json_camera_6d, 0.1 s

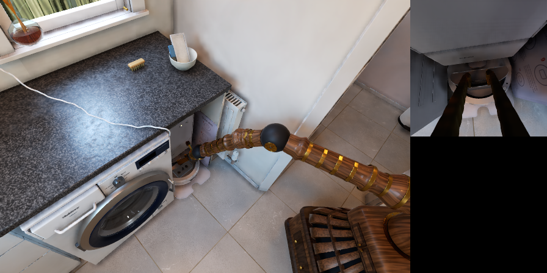R -161 170 1713, -40 23 89, 72 -53 46, 50. Camera 1712, 9 -58 -81
{"arm": {"position": [-0.161, 0.170, 1.713], "rotation": [-0.573, -0.819, -0.044, 0.718, -0.526, 0.456], "gripper": 0.050}}

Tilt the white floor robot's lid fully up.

{"arm": {"position": [-0.181, 0.144, 1.713], "rotation": [-0.570, -0.820, -0.048, 0.717, -0.525, 0.458], "gripper": 0.045}}
